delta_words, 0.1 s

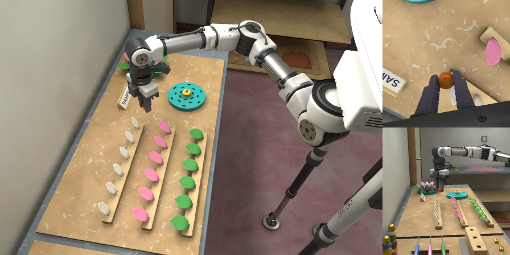R -129 751 714, 1 100 0, 66 -1 -76, 22. Base. Camera 1652, 3 77 64, 100 -4 0

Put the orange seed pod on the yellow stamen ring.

R up 3 tipaway 0 close 3 B500500500
